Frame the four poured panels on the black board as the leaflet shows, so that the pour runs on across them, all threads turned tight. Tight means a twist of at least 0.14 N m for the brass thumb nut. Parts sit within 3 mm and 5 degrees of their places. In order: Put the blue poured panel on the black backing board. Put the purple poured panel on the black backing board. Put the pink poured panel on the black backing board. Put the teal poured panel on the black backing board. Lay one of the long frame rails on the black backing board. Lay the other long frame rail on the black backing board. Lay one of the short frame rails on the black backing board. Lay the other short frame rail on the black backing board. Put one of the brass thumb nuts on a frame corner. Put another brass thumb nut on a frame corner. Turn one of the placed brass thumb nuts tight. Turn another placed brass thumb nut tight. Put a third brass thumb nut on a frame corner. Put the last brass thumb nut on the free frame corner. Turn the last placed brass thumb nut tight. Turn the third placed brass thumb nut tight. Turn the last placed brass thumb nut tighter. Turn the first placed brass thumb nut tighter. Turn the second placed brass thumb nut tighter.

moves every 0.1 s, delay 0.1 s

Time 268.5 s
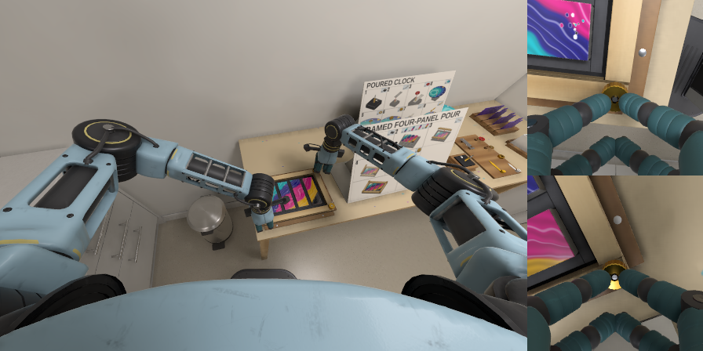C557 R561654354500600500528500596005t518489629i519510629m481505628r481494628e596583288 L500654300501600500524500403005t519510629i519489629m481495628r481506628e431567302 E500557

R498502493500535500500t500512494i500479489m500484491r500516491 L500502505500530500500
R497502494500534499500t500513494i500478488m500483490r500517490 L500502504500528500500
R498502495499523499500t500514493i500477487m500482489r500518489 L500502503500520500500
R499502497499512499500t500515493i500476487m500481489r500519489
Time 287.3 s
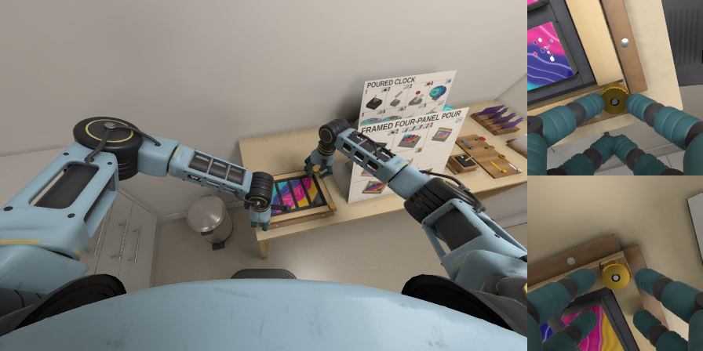C557 R556655351500600499599500485028t519478631i519522631m481522631r481478631e594589285 L500656301500600499490499401014t518515630i519485630m481495630r481504631e432566302 E500557

L501499502500515499500
L502499501500515499500
Lt500475487
L503501499t500480489i500534477m500535471r500463469
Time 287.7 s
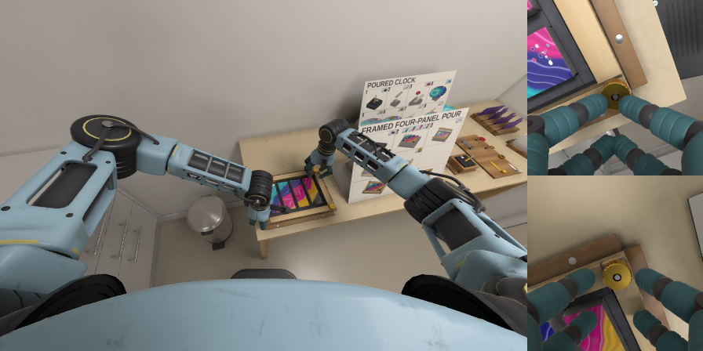C557 R556655351500600499599500485028t519478631i519522631m481522631r481478631e595589286 L500655302501600499475500403004t518510628i519490628m481495630r481504631e432565302 E500557

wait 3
Lt501482491i500528482m500532475r500466473
L504503498500499500500t501493497i500514493m500515489r500484488
L505503498t501507503i500495502m500492499r500508499
Lt500512503i500488503m500484500r500518500
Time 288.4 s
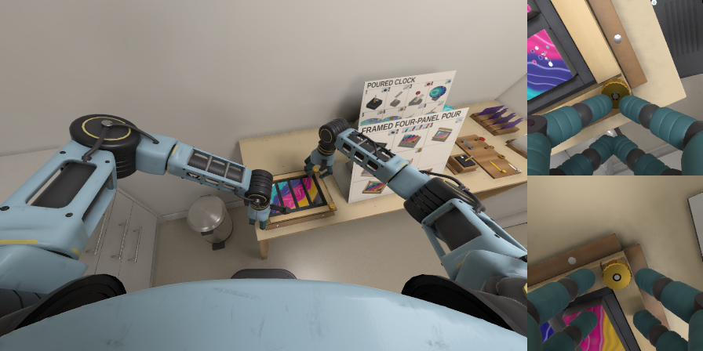C557 R556655351500600499599500485028t519478631i519522631m481522631r481478631e595589286 L500655302501600499476499403005t518511628i519490628m481493629r481505629e432565303 E500557

L506503498500499500500t501514504i500486504m500485502r500517502
Lt501514504i500484504
L502503498500498501500t500505501i500485504
L500500498501495500500t500499500i500495501m500498500r500502500
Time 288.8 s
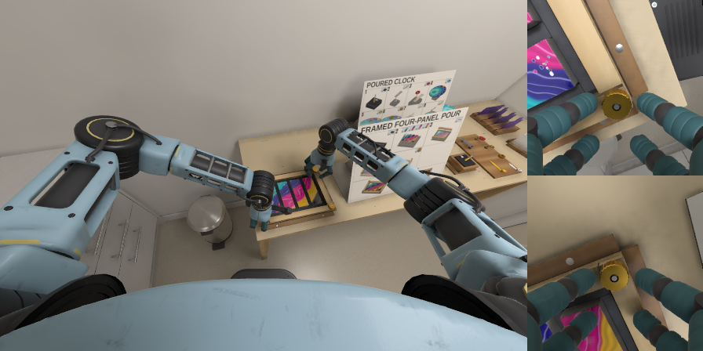C557 R556655351500600499599500485028t519478631i519522631m481522631r481478631e594589285 L501656301500600499477499403034t519525632i519475632m481479631r481521631e433566302 E500557

L499499495501480500500t500497499i500502500
L499500492500463500500i500504499
L500500491500451500500
L500501490499449500500i500504499
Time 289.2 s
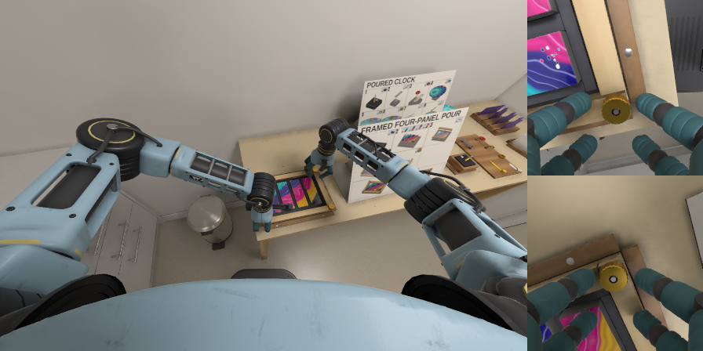C557 R556655351500600499599500485028t519478631i519522631m481522631r481478631e594589285 L502656300501600500512499401032t519522631i519474632m481478631r481522631e432568302 E500557

L496501493500463501500i500505499
L492501494499479501500i500506499
Rt500501499 Li500506498
Li500506498
